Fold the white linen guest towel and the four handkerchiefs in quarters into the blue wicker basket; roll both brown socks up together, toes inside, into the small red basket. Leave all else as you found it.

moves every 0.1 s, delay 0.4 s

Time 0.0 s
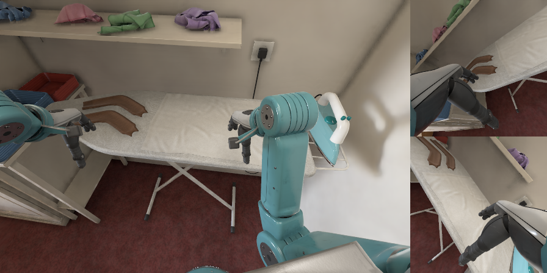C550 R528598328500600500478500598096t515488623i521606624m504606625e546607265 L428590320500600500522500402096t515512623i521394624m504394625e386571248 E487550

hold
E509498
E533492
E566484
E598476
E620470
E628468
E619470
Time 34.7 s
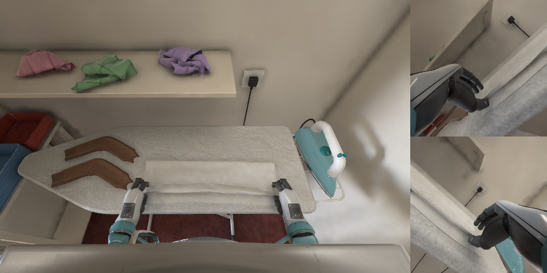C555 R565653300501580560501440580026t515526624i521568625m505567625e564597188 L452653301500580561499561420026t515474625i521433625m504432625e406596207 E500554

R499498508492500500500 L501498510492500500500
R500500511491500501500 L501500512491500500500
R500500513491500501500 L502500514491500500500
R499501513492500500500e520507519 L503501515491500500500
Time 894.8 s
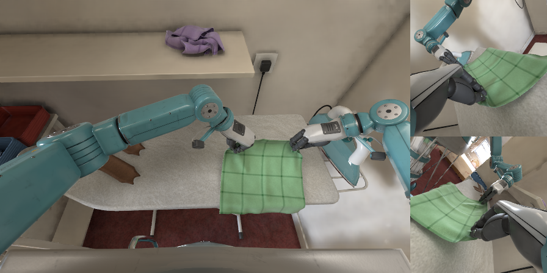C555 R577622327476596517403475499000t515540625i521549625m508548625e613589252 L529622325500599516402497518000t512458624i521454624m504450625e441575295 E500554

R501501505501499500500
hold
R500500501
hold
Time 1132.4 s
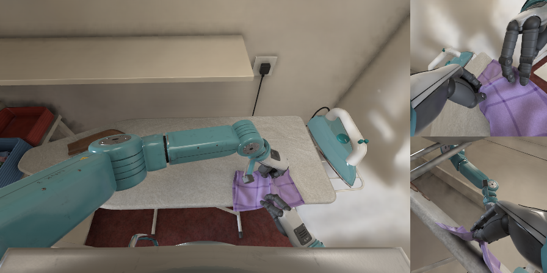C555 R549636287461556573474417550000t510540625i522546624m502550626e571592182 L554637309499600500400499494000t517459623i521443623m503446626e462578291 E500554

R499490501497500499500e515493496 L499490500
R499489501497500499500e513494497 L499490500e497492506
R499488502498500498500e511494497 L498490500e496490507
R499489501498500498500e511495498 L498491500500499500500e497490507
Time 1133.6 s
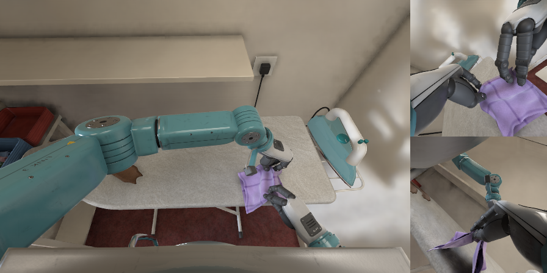C555 R548624288464566567469424558000t510540625i522546624m502550626e583585178 L553625310500600500400500491000t517459623i521443624m502448625e458571296 E500554

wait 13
R500496500e484500497 L500497500e501503496
R500489500e460498495 L500489500e502504490
R499482500e451493497 L500482499e504500486
R499480499e458488501 L500479499e505496485
R500482500e470486503 L500482500e505494485
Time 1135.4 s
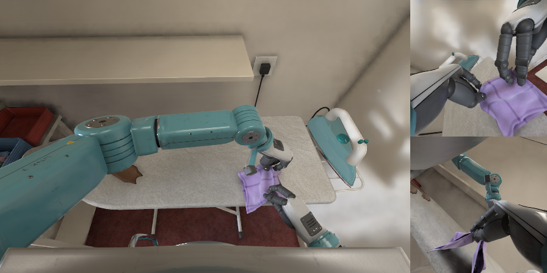C555 R548624288464566566469425558000t510540625i522546624m502550626e584585178 L553624310500600500400500491000t517459623i521443624m502448625e458571296 E500554

R501488500e479490504 L500488501e505498487
Re486497503 Le504504491
L500500500
hold
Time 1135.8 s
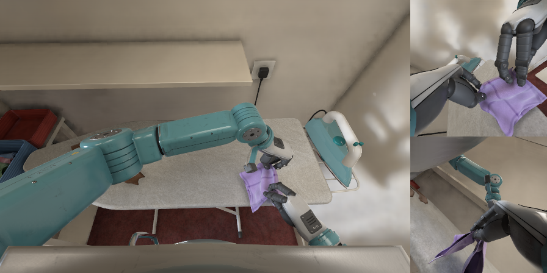C555 R548623289464566566469425558000t510540625i522546624m502550626e566588178 L553624311500600500400500491000t517459623i521443624m502448625e460577292 E500554

hold
R500500500
hold
hold
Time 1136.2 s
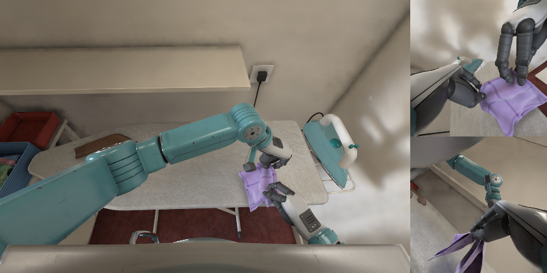C555 R548624290464566566469425558000t510540625i522546624m502550626e560590180 L553625311500600500400500491000t517459623i521443624m502448625e461581289 E500554

R499499502499499499500 L497499502500498500500
R497497504498497498500e516502501 L494497504500496500500e493497504
R494496507497495497500e531503503 L490496508500494500500e488494508
R491495510496493497500e544504508 L486494511500493500500e483491511
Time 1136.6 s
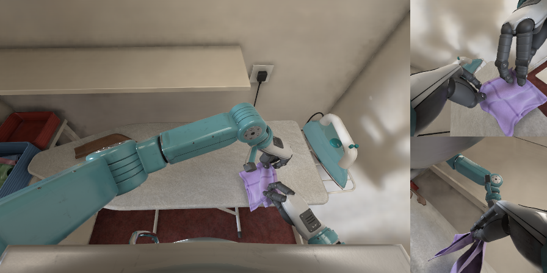C555 R548624290464566566469425558000t510540625i522546624m502550626e560590180 L553624311500600500400500491000t517459623i521443624m502448625e461581289 E500554

R488493513495492496500e553505516 L481493512500491500500e479489511
R485491514495490496500e548507524 L478491514500489500500e477493508
R484491514494489496500 L476491514500488500500e478498504
R483492513494490495500 L475492513500488500500e478501502
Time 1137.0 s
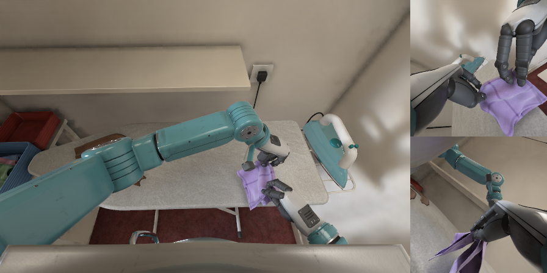C555 R547623291463568564466427559000t510540625i522546624m502550626e567591181 L551624313500600500401500487000t517459623i521443624m502448625e458580291 E500554

R483492512494490495500 L475493511500488500500e478501500
R483493511493490495500 L475493509500488500500
R482494511494490495500 L474494508500489500500
R481494510496491495500 L474496508500490500500
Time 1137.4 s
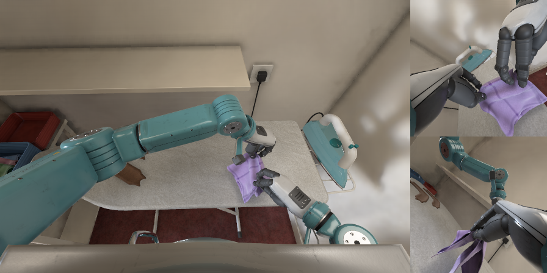C555 R540620297459575551452434558000t510540624i522546624m502550626e585594190 L541620319500600500405500470000t517459623i521443624m502448625e449578294 E500554

R480495509496492495500 L473496507499491500500
R479495509496492495500 L472495506499492501500e480504494
R478495508497492495500 L472496505500492501500
R477495508497492496500 L472497505500492500500
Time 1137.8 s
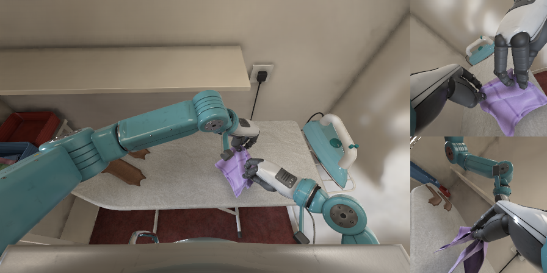C555 R532617301459583538439444556000t510540624i522546624m502551627e586602204 L530617323500600500411500454000t517459623i521443624m502448625e439578294 E500554

R477495507497492496500 L472496505500492500500
R477496506497492495500 L471497504500492501500
R477496504497492495500 L471497503500492501500
R476496502497492496500 L472498501500492500500
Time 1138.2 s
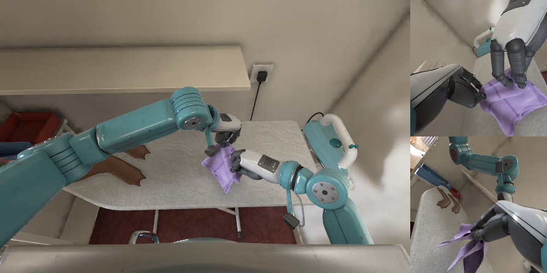C555 R525615305461587530429451551000t510540624i522546624m502551627e584607218 L520615326500600500417500444000t517459623i521443624m502448625e430580291 E500554

R476497501497493497500e496499529 L472498500500492500500
R477498501498493497500e497498527 L472498499500492500500
R478499501499494497500e496497525 L472498499500492500500
R477498500499494497500e497496526 L472499498500492501500
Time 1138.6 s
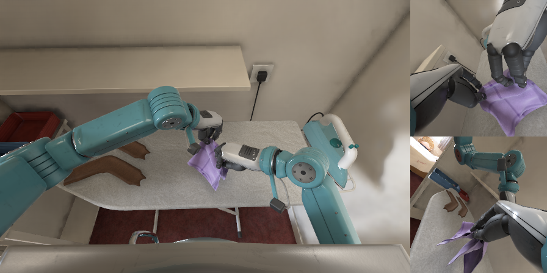C555 R515614307464591521420459544000t510540624i522546624m502551627e580609232 L507614327500600500425500434000t517459623i521443624m502448625e420580288 E500554

R477497499499494497500e499494528 L472499497500492501500
R477498499499494497500e498493529 L472499496500492500500
R479499499499494497500e498492527 L473499495500492500500
R481499499499495498500e498492525 L476499495500493500500
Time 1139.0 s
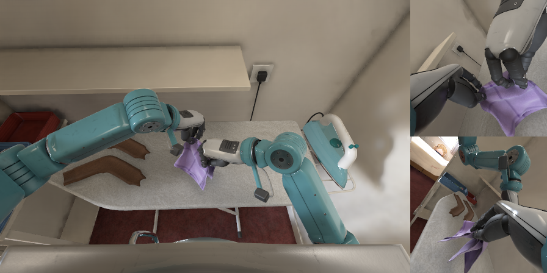C555 R503613308468594514413465536000t510541624i522546624m502551627e577609243 L493613327500600500434500425000t517459623i521443624m502448625e410579283 E500554

R485499499499496498500e497494518 L482500496499495500500
R489500499499497499500t509533484e495496511 L488500497499496500500
R494500499499498500500 L493500498
hold
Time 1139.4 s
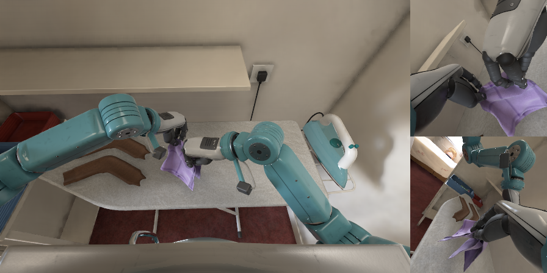C555 R494612307472596510409470528000t510541624i522546624m502551627e577606256 L481612325500600500444500417000t517459623i521443624m502448625e401578277 E500554

R500499500
hold
hold
hold
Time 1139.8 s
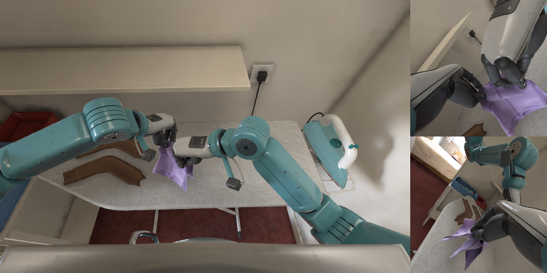C555 R489612307474596507407473524000t510541624i522545624m502551627e575604261 L475612324500600500449500414000t517459623i521443624m502448625e397577273 E500554

hold
hold
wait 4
B500502501
B499509508
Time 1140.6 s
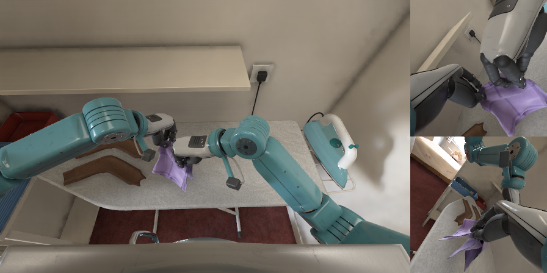C555 R488612307473596507407473524000t510541624i522545624m502551627e575604261 L475612324500600499449500414000t517459623i521443624m502448625e397577274 E500554

B498522520
B496536532
L495500500 B494547541
B493554547
B492558551
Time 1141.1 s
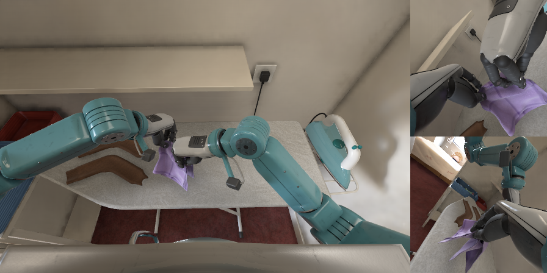C555 R488612307473596507407472524000t510541624i522545624m502551627e575604261 L475612324500600499449499414000t517459623i521443624m502448625e397577274 E500554

B492558551
B493555549
B494548543
B495538534
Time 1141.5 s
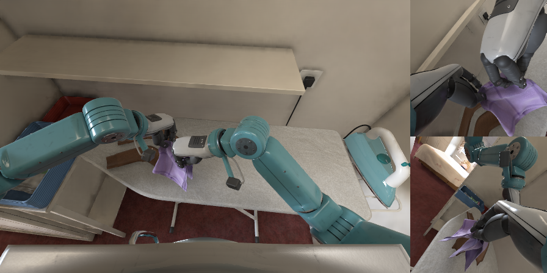C555 R488612307473596507407473524000t510541624i522545624m502551627e579604260 L475612324500600499449500414000t517459623i521443624m502448625e401577276 E500554

B497526524
B499513512
L502500501500500501500 B502506506
B507509511
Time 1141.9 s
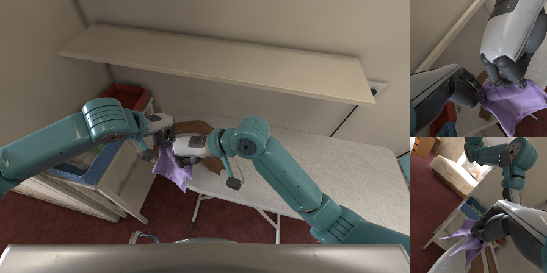C555 R489612307474596507407473524000t510541624i522545624m501551627e579604260 L476612324501600499449500414000t517459623i521443624m502448625e401577275 E500554

B514519522
R496501501 B520530533
B525540542
B529546548
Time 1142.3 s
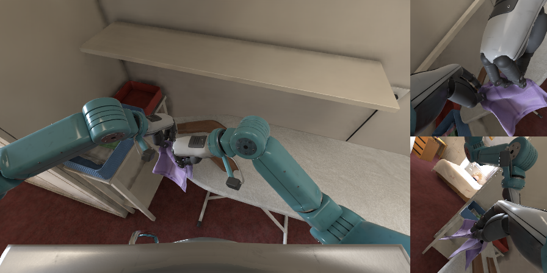C555 R488612307473596507407472524000t510541624i522545624m501551627e575604261 L475612324500600500449500414000t517459623i521443624m502448625e397577274 E500554

B531550553
L500500500 B532552556
B533553556
B532551554
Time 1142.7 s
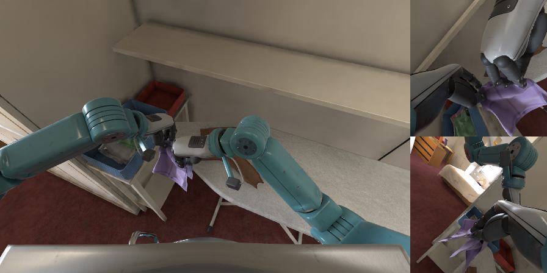C555 R488612307473596507407472524000t510541624i521545624m501551627e578604258 L475612324500600500449500414000t517459623i521443623m502448625e400577274 E500554

B529546550
B525540544
B521532536
B515523526
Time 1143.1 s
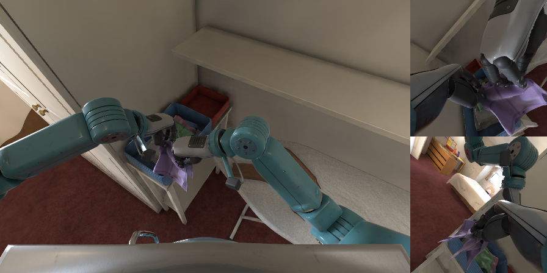C555 R488612307474596507407473524000t510541624i521545624m501551627e579604257 L475612324500600500449500414000t517459623i521443623m502448625e401577274 E500554

B509514515
hold
hold
hold
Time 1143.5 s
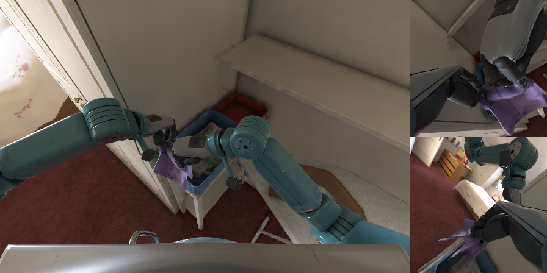C555 R489612307474596507407473524000t510541624i521545624m501551627e577604259 L476612324500600499449500414000t517459623i521443623m502448625e399577274 E500554

hold
hold
hold
hold
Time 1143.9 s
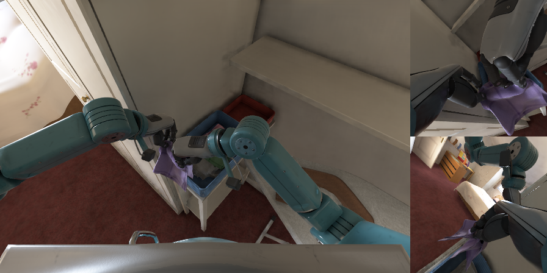C555 R488612307473596507407473524000t510541624i521545624m501551627e574604262 L475612324500600500449500414000t517459623i521443623m502448625e397577274 E500554

hold
hold
hold
hold
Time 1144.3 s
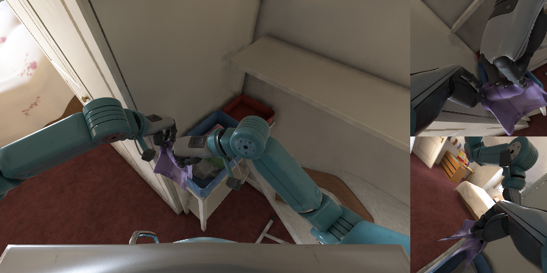C555 R488612307473596507407473524000t510541624i521545624m501551627e575604261 L475612324500600500449500414000t517459623i521443623m502448625e397577274 E500554

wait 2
R497500498 L497500498
R495501496e502498503 L495501496
R492502493e504497506 L492502494
R489502491e501498504 L488502492500499500500
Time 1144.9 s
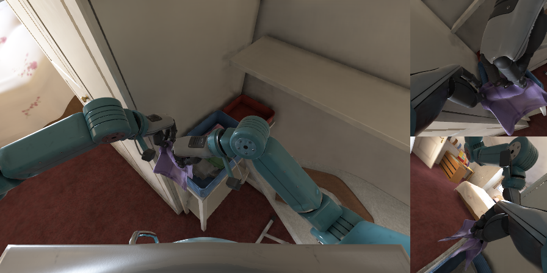C555 R488612307473596507407473524000t510541624i521545624m501551627e575604261 L475612324500600500449500414000t517459623i521443623m502448625e397577274 E500554

R486502490e498499504 L485502490
R484502488e497498505 L484502488500499500500
R484503488e494500501 L484503488
R485503488 L484503489500499500500
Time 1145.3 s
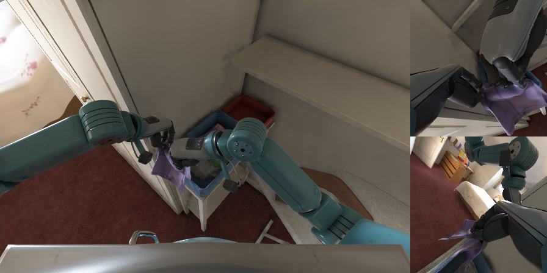C555 R486613305474596507407473524000t510541624i521545624m501551627e576603262 L473612322500600500449500414000t517459623i521443623m502448625e395576272 E500554

R486503488 L485502490
R487502490500499500500 L487502491
R491502493 L490502493
R494501495 L493501496500499500500
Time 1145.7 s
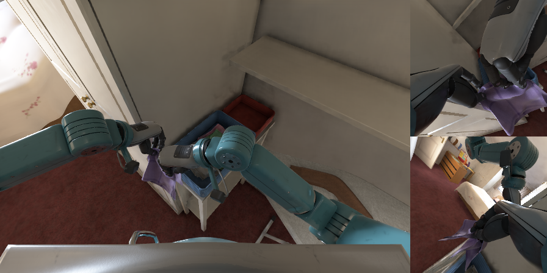C555 R480614301474596507407473524000t510541624i521545624m501551627e574603264 L467614317500600500450500413000t517459623i521443623m502448625e389574265 E500554

L497500498
hold
hold
hold
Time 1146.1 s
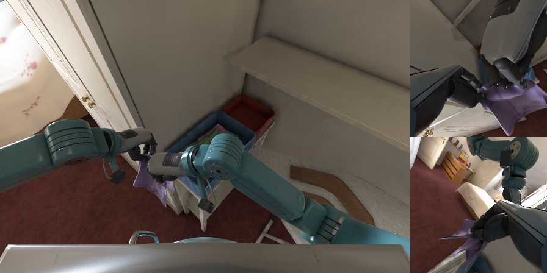C555 R475615297474596507407473523000t510541624i521545624m501551627e570604262 L462615314500600500451500413000t517459623i521443623m502448625e383571260 E500554

hold
hold
hold
hold
